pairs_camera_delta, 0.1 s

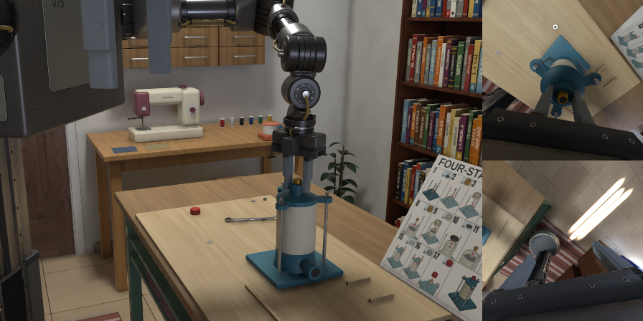R -93 -83 472, 0 97 26, -22 25 -94, 110. L 124 54 1193, -1 97 25, 81 16 -57, 35. Base. Camera 579, 0 -97 -26

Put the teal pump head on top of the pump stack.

R: position x=-1 y=+0 z=+0 rotation rx=+0.0 ry=+0.0 rz=-0.1 | L: position x=-1 y=+0 z=+0 grip=+10 | base forward=+0 left=+0 turn_left=+0.0
